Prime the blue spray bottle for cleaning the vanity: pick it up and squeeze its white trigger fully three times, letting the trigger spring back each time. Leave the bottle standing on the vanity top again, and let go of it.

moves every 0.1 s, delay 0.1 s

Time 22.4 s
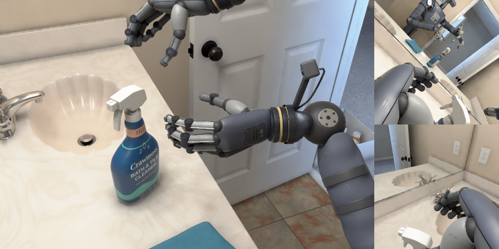C537 R482582410453580463421480558066t515506624i521587625m504588625r487587621l473589609e595560452 L502598385420506560560500580080t515501624i521405625m504405625r487405622l473408608e585641317

R499501500
hold
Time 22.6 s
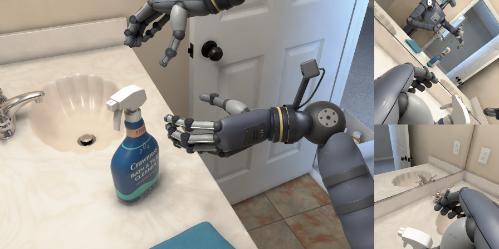C537 R482582410453580463421480558066t515506624i521587625m504588625r487587621l473589609e595560452 L502598385420506560560500580080t515501624i521405625m504405625r487405622l473408608e585641317

hold
hold
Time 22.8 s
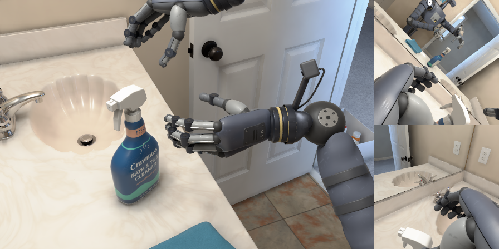C537 R482582410453580463421480558066t515506624i521587625m504588625r487587621l473589609e595561452 L502598385420506560560500580080t515501624i521405625m504405625r487405622l473408608e585641317

hold
hold
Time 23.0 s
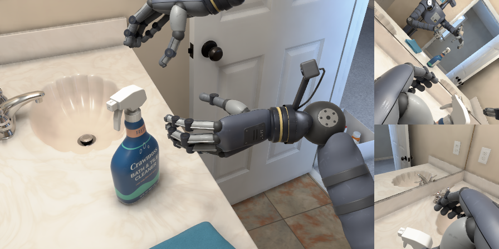C537 R482582410453580463421480558066t515506624i521587625m504588625r487587621l473589609e595561452 L502598385420506560560500580080t515501624i521405625m504405625r487405622l473408608e585641317

hold
hold
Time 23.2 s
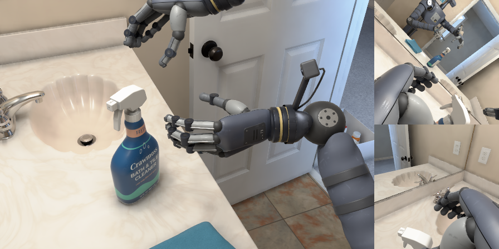C537 R482582410453580463421480558066t515506624i521587625m504588625r487587621l473589609e595561452 L502598385420506560560500580080t515501624i521405625m504405625r487405622l473408608e585641317

hold
hold
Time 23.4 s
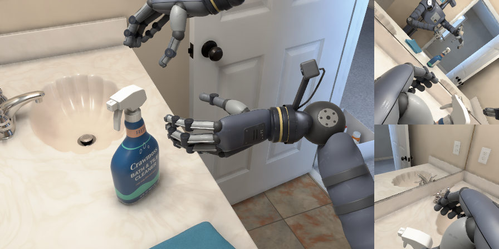C537 R482582410453580463421480558066t515506624i521587625m504588625r487587621l473589609e595561452 L502598385420506560560500580080t515501624i521405625m504405625r487405622l473408608e585641317

done
